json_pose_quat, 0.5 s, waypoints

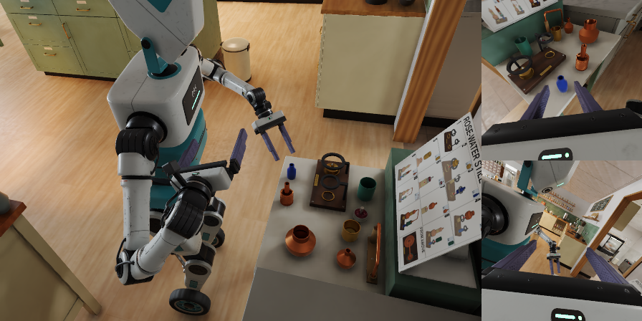R 273 -238 482, 5 100 -7, 95 -3 32, 128. L 420 133 91, 48 -60 -64, -78 -63 0, 64. Base. Camera 473 -871 1050, -16 70 -70, 99 15 -8
{"right": {"position": [0.273, -0.238, 0.482], "rotation": [0.384, -0.443, -0.582, -0.563], "gripper": 0.128}, "left": {"position": [0.420, 0.133, 0.091], "rotation": [0.183, 0.817, -0.392, 0.381], "gripper": 0.064}, "base": [0.000, 0.000, 0.000]}

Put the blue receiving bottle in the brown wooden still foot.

{"right": {"position": [0.274, -0.238, 0.482], "rotation": [0.384, -0.444, -0.582, -0.564]}, "left": {"position": [0.451, 0.097, 0.027], "rotation": [0.183, 0.817, -0.391, 0.381]}}
